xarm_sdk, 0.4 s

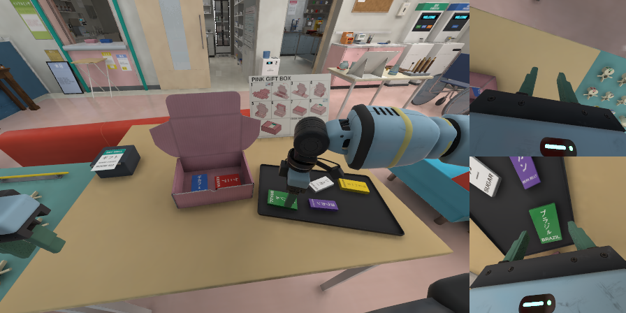R 483 -229 844, 1 0 -100, -91 41 -1, 78. L 379 318 939, 0 -1 -100, 0 100 -1, 40. Base. Head -9 41. Camera 218 -14 1251, 74 -12 -66, -16 -99 0
right.set_servo_cartesian([482.6, -229.3, 844.4, -179.4, 0.4, -114.4])
right.set_gripper_position(600)
left.set_servo_cartesian([379.3, 318.2, 939.0, -179.5, -0.2, -180.0])
left.set_gripper_position(306)
base.move(0.0, 0.0, 0.0)
head.move(-9.5, 41.3)

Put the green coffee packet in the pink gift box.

right.set_servo_cartesian([493.2, -224.2, 802.8, -179.5, 0.1, -113.0])
left.set_servo_cartesian([379.7, 318.5, 938.7, -179.4, -0.3, -180.0])
base.move(-0.1, 0.2, 0.0)
